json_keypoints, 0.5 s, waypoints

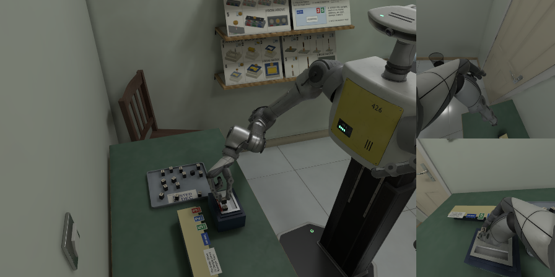R 555 -102 124, 6 70 -71, 98 -16 -7, 4, tips 16 36 134, 17 64 135, 7 49 68, -11 47 60. L 501 379 583, 68 -32 -66, -19 -94 27, 104, tips 9 10 133, 25 -112 135, 6 -113 135, -11 -113 131. Base. Camera 888 542 939, -31 -73 -61, -92 39 0
{"right": {"points": [547.4, -186.8, 209.2, 543.0, -100.6, 125.0, 566.5, -104.4, 123.2], "thumb": [16.2, 36.3, 133.9], "index": [16.9, 64.2, 135.0], "middle": [6.7, 48.6, 67.8], "ring": [-10.8, 47.0, 60.2]}, "left": {"points": [419.6, 417.6, 662.3, 489.5, 320.4, 599.9, 512.7, 437.3, 566.6], "thumb": [8.8, 9.9, 133.1], "index": [24.9, -112.5, 134.8], "middle": [6.5, -112.5, 135.3], "ring": [-11.4, -113.3, 131.3]}, "base": [0.0, 0.0, 0.000]}

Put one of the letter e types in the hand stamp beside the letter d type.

{"right": {"points": [555.8, -186.4, 196.7, 547.2, -99.4, 113.9, 566.7, -102.7, 110.8], "thumb": [16.2, 49.3, 129.9], "index": [19.0, 52.1, 131.2], "middle": [6.6, 48.1, 68.2], "ring": [-10.8, 46.4, 60.3]}, "left": {"points": [419.8, 417.6, 662.3, 489.7, 320.5, 599.8, 512.9, 437.3, 566.5]}, "base": [0.0, 0.1, 0.000]}
